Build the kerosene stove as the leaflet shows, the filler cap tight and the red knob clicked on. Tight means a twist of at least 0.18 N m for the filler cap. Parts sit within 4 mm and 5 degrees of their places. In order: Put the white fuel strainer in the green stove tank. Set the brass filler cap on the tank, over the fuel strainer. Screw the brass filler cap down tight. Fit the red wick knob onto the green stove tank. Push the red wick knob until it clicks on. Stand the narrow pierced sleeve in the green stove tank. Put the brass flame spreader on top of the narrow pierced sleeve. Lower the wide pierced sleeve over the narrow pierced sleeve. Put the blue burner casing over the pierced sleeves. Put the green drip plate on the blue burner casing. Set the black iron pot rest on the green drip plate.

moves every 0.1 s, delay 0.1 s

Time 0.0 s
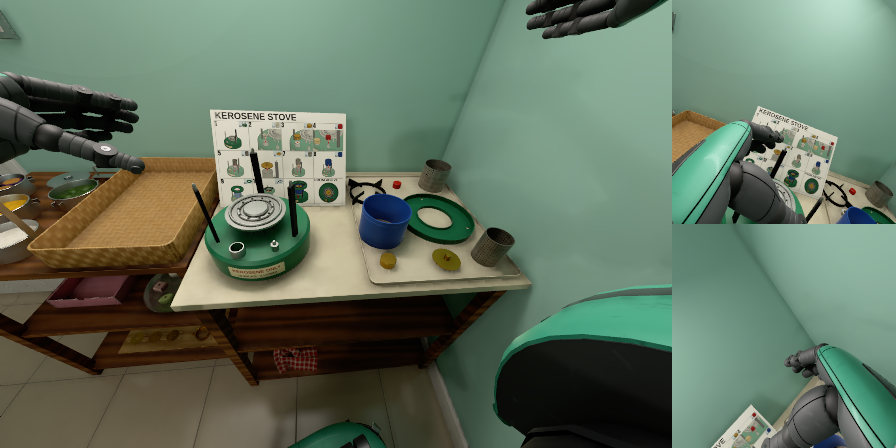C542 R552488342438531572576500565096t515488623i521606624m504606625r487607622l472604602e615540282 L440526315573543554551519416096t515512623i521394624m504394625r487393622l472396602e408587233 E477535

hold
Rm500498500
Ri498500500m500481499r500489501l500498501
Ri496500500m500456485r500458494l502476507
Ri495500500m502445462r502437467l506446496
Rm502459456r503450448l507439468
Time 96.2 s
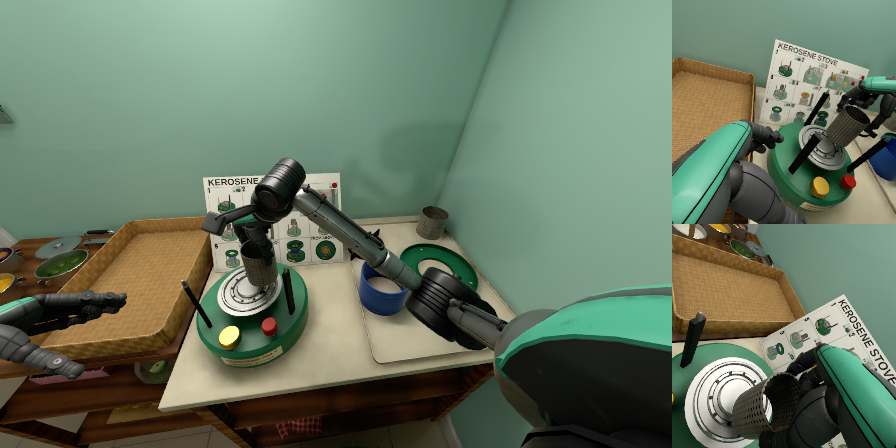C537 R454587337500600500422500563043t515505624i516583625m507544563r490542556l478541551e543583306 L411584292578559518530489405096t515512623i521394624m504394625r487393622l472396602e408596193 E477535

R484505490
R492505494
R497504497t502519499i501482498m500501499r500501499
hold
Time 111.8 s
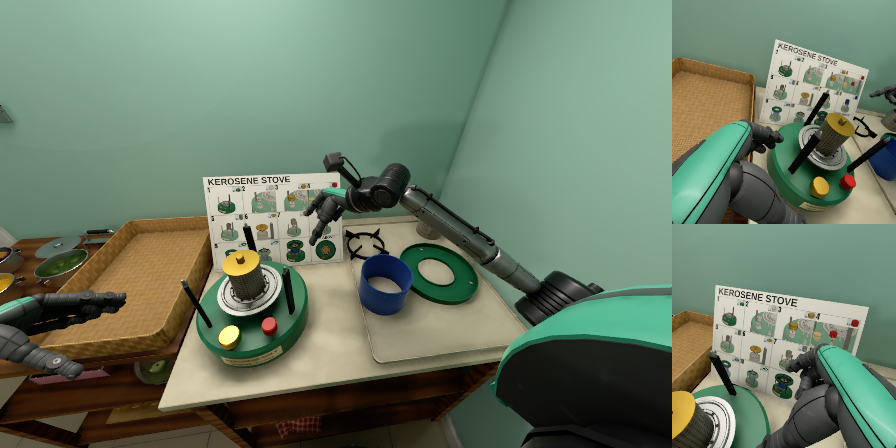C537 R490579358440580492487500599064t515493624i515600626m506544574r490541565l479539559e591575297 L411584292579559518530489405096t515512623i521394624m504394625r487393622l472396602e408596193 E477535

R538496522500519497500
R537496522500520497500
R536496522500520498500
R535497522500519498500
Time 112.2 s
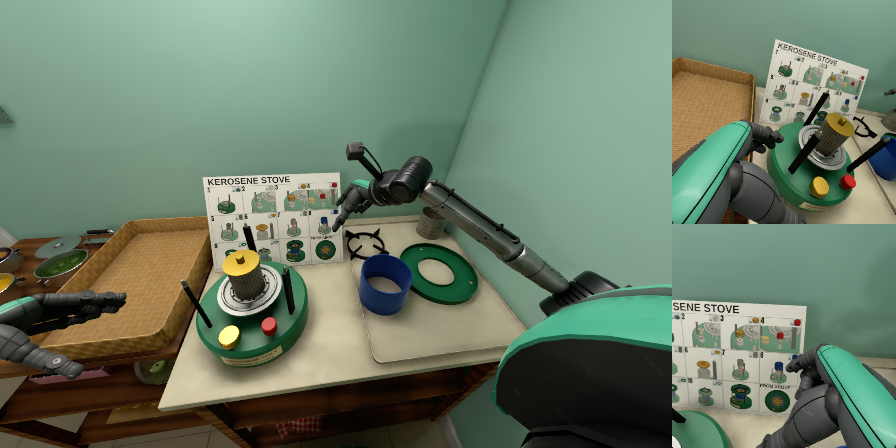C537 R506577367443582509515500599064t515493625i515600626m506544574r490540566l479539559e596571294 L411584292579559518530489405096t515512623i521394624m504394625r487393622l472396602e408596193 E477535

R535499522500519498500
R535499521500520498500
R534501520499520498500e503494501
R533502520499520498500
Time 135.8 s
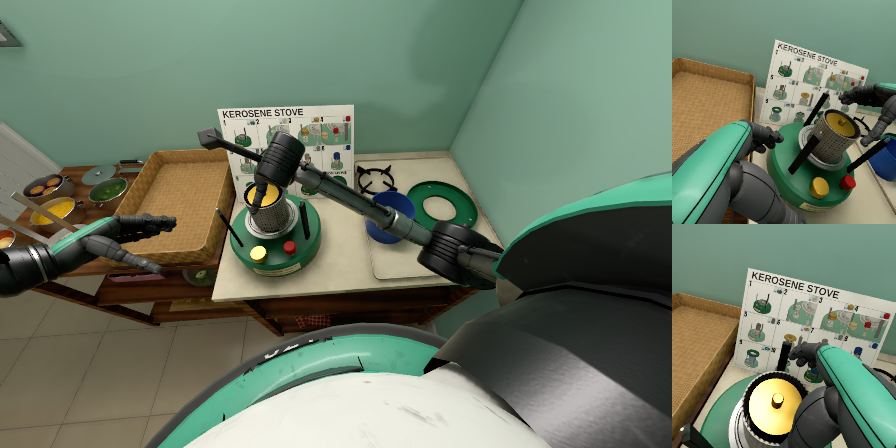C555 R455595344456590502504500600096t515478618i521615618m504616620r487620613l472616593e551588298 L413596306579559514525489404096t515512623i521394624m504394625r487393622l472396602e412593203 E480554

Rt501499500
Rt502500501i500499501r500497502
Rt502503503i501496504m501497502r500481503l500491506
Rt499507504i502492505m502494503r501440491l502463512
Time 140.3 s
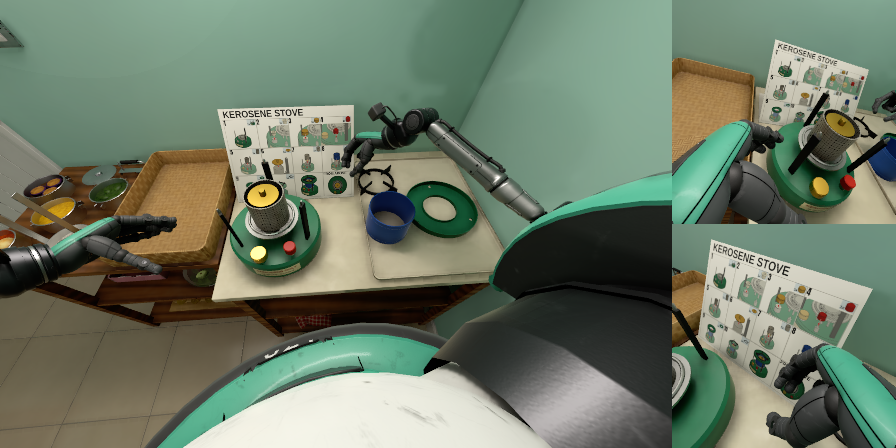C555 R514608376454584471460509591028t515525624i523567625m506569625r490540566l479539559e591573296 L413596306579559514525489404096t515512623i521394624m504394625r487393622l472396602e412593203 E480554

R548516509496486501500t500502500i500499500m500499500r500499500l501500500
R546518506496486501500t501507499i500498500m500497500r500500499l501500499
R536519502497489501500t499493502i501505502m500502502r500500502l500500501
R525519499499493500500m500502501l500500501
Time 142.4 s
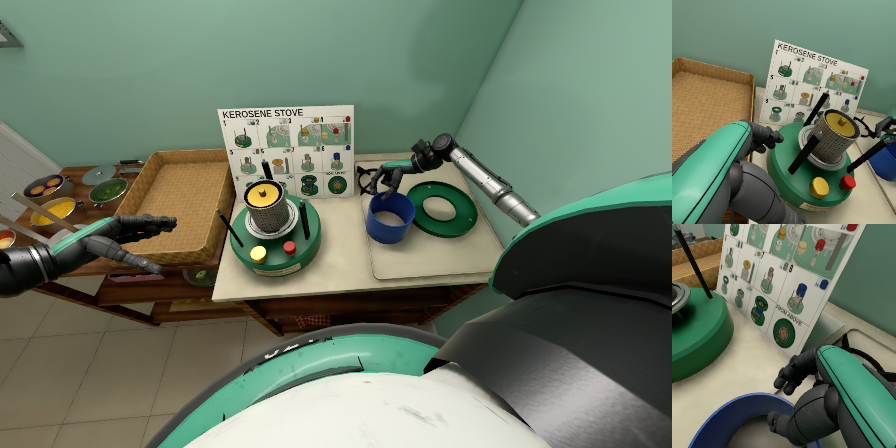C555 R534630373460581456441514579022t515528625i524565626m506566625r490540566l479539560e589576295 L413596306579559514525489404096t515512623i521394624m504394625r487393622l472396602e412593203 E480554

Rt500505500i500494500m500495500
Rt500504500i500494500m500495500
Rt500505500i500493500m500495500
Rt500505500i500493500m500495500
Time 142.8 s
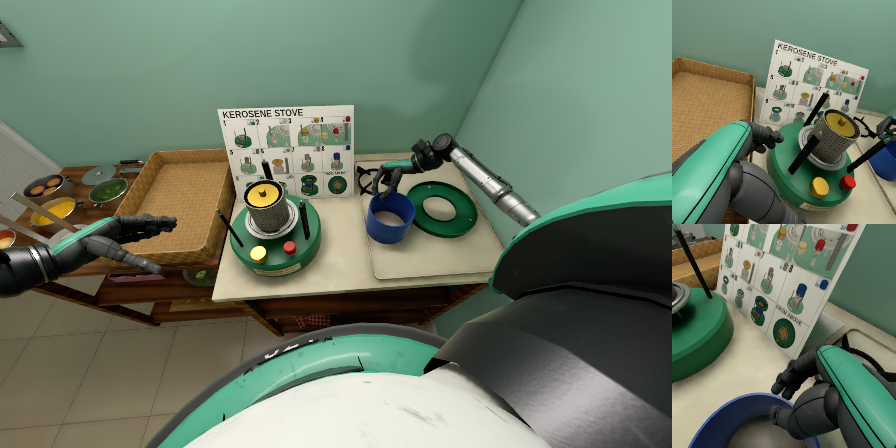C555 R534630373460581456441514579008t515535625i524557626m506559626r490540566l479539560e589576295 L413596306579559514525489404096t515512623i521394624m504394625r487393622l472396602e412593203 E480554

Rt500505500i500493500m500495500
Rt500505500i500499499m500494500
Rm500495500
Rt502521491i497487495m499491495r500500498l500500499
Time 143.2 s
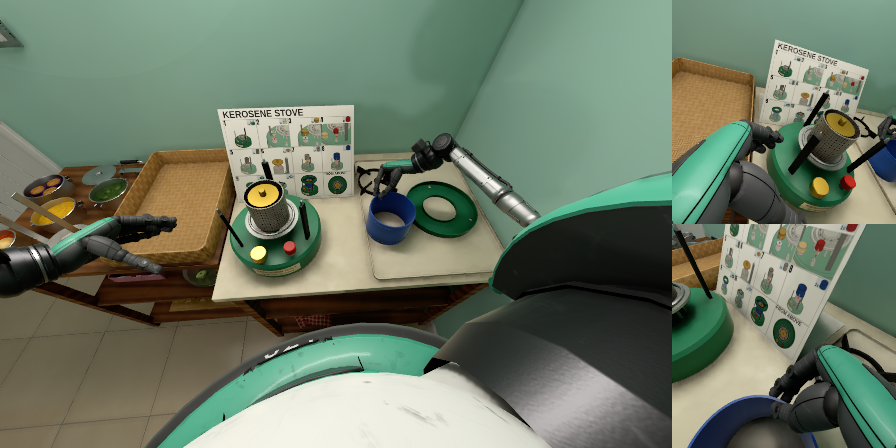C555 R534630373460581456441514580000t515538625i524554626m506553626r490540566l479539560e589576295 L413596306579559514525489404096t515512623i521394624m504394625r487393622l472396602e412593203 E480554

Rt506539477i494477490m498483488r500500497l500500497
Rt509550462i491471484m498476481l501500497
Rt509549463m498477483r500500497
Rt509549463i491472484r500500497l501501498
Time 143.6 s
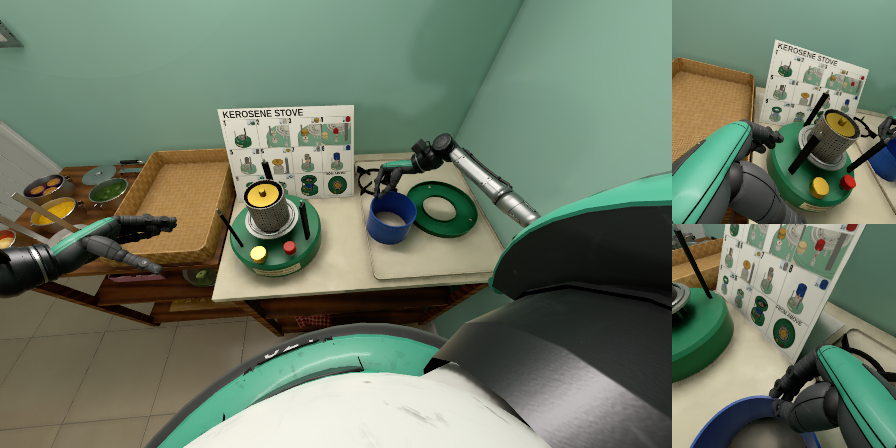C555 R534630373460581456441514580000t514541624i524551626m506552624r490540563l479539557e589576295 L413596306579559514525489404096t515512623i521394624m504394625r487393622l472396602e412593203 E480554

Rm498477484l501501498
Rr500500497l500500498
Rt510549463l500500498
Rr500501497l500500498
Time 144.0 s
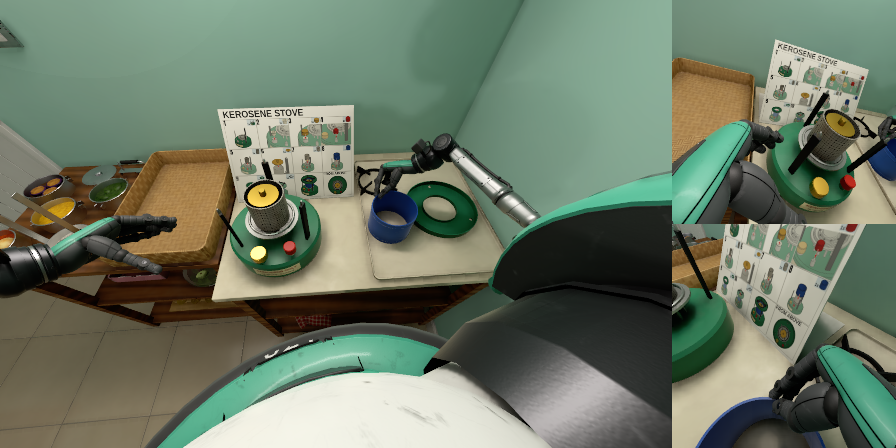C555 R534630373460581456441514580000t514541624i524550626m506552625r490540560l479540554e589576295 L413596306579559514525489404096t515512623i521394624m504394625r487393622l472396602e412593203 E480554

R500496500
R499490500r500501498l500501498
R499480501500502500500
R498470501500507499500
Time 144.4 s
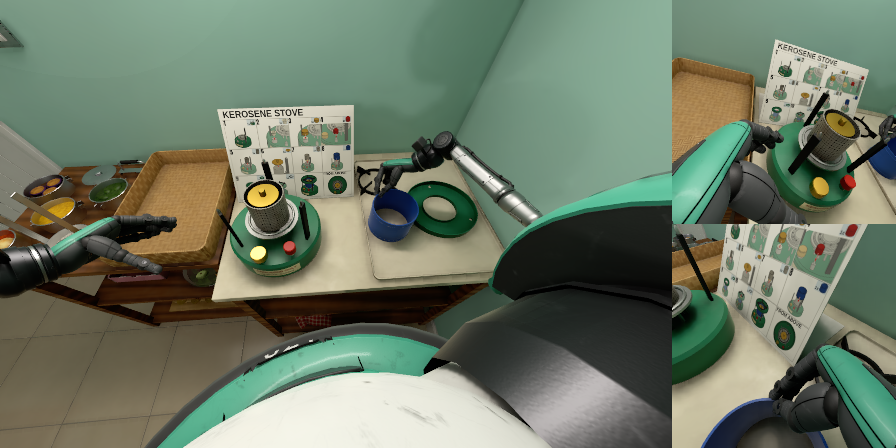C555 R534626373460581457442514580000t513541624i524549625m506553625r490541557l478541552e590575295 L413596306579559514525489404096t515512623i521394624m504394625r487393622l472396602e412593203 E480554

R495460502500512499500m497475483r499501499l500501499
R491452503500515500500
R486449505499517500500
R480449506499517500500t512549463r500502499
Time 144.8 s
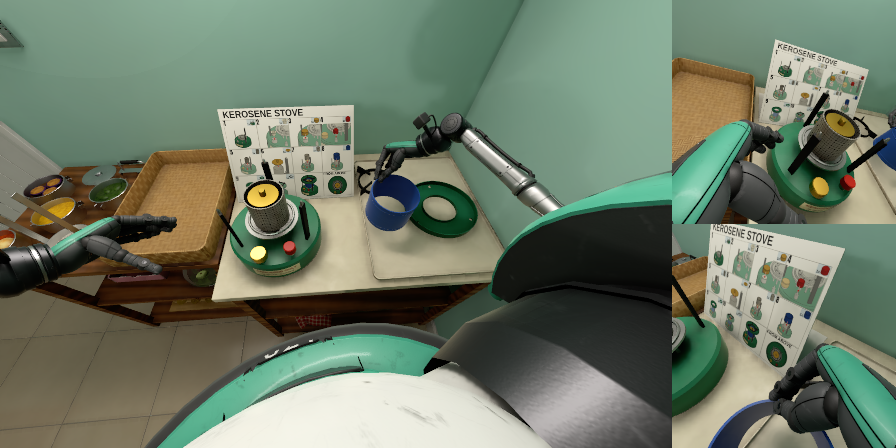C555 R530608375452581466459514590000t513541624i524549625m507553625r490542556l478542551e597570292 L413596306579559514525489404096t515512623i521394624m504394625r487393622l472396602e412593203 E480554

R475452507499516500500
R470455507500515500500
R465459506500515500500
R461462504499515500500
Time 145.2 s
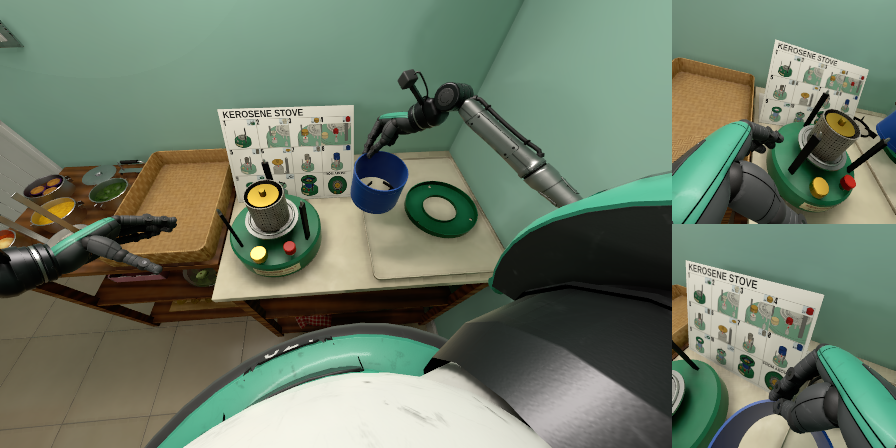C555 R520591377447581476477514596000t513541624i524549625m507553625r490543556l478542551e597567295 L413596306579559514525489404096t515512623i521394624m504394625r487393622l472396602e412593203 E480554

R458465502499514500500
R455468499500513500500
R453471496500512500500
R452474493499511500500
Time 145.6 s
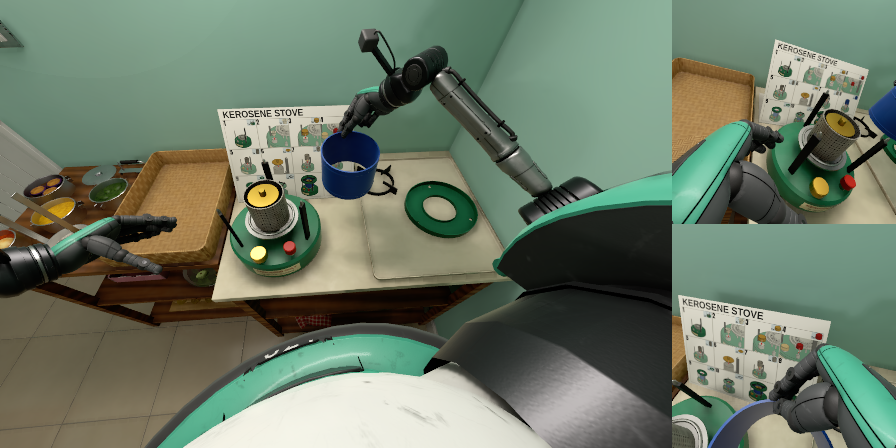C555 R502578378443581486496514599000t513541624i524549625m507553625r490543556l478542551e589568303 L413596306579559514525489404096t515512623i521394624m504394625r487393622l472396602e412593203 E480554

R451477490499511501500
R450481486500510501500
R451484482500509500500
R452486478500509500500
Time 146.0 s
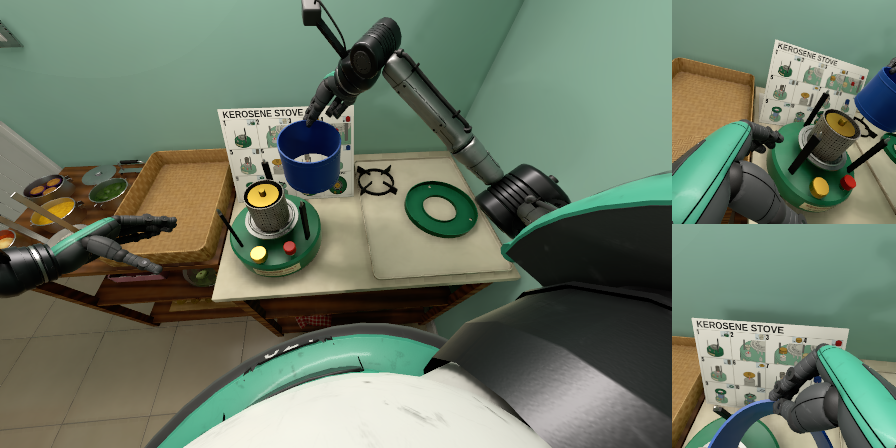C555 R479569373441581496512514598000t513541624i524549625m507553625r490543556l478542551e570569312 L413596306579559514525489404096t515512623i521394624m504394625r487393622l472396602e412593203 E480554

R456490477500508500500
R462496477499506500500e468499507
R472501480499504500500t513549462m497474482e478500503
R482505485
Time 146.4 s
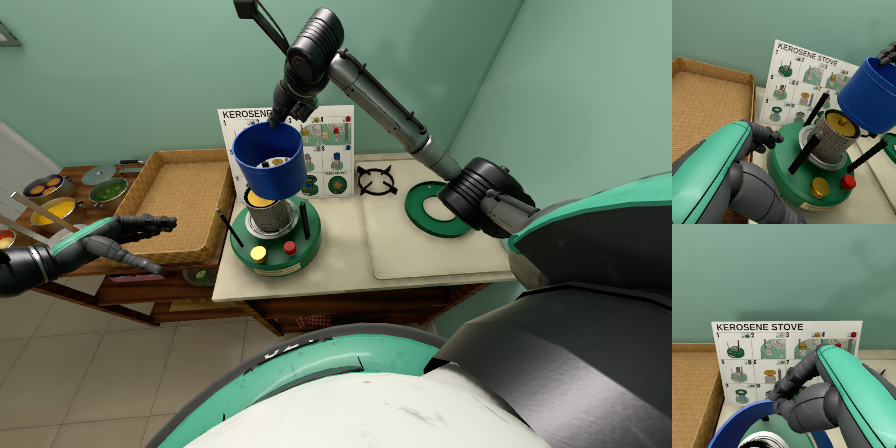C555 R463567364441581501521514597000t513541624i524549625m507553625r490543556l478542551e557569315 L413596306579559514525489404096t515512623i521394624m504394625r487393622l472396602e412593203 E480554

R491506491
R496506496
hold
hold
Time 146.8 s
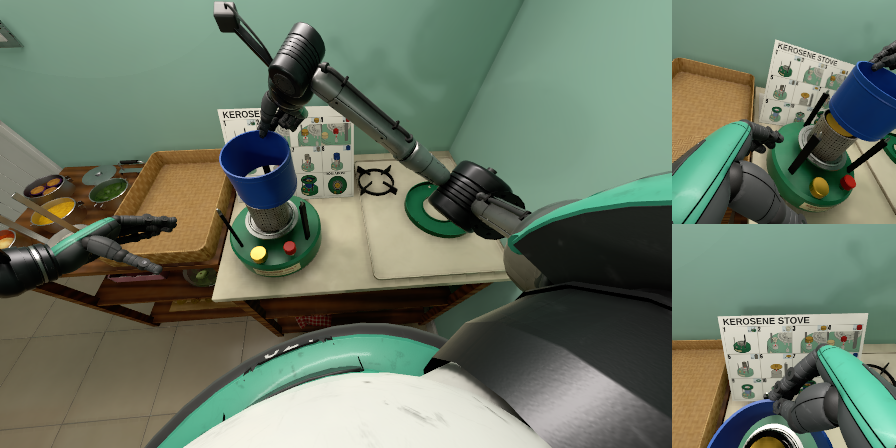C555 R460569362441581501521514597000t513541624i524549625m506553625r490543556l478542551e555570315 L413596306579559514525489404096t515512623i521394624m504394625r487393622l472396602e412593203 E480554

hold
R497501501498500500500
R493504502497500501500
R490511503496500502500
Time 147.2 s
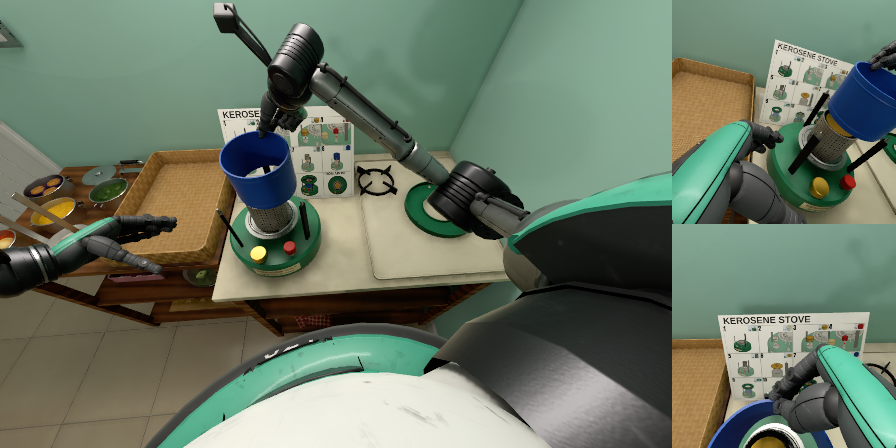C555 R459570362441581500521516596000t513541624i524549625m506553625r490543556l478542551e553570315 L413596306579559514525489404096t515512623i521394624m504394625r487393622l472396602e412593203 E480554

R490519503495500502500
R493526503496501501500
R498529501
R500530499
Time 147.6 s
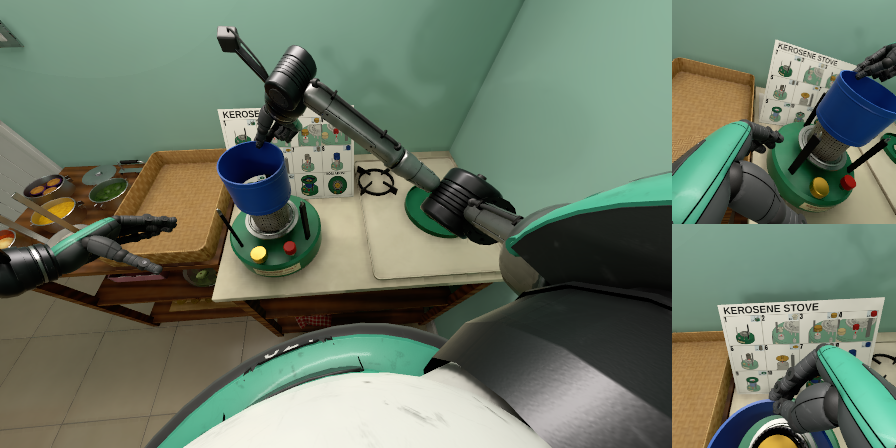C555 R456579363439580497522521595000t513541624i524549625m506553625r490543556l478542551e552573312 L413596306579559514525489404096t515512623i521394624m504394625r487393622l472396602e412593203 E480554

R501531499
R501531500e508509493
R501530500e508508494
R501526500e505507494
